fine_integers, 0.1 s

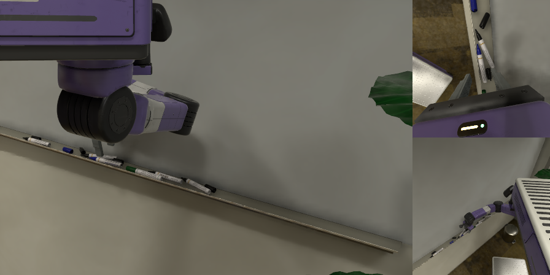R 364 602 928, 15 19 -97, 61 76 24, 56. Camera 256 -986 1548, 26 90 -34, 96 -26 4
36394,60156,92757,10109,28700,3485,5559

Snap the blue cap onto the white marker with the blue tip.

35883,61077,92464,10572,28511,3522,5559
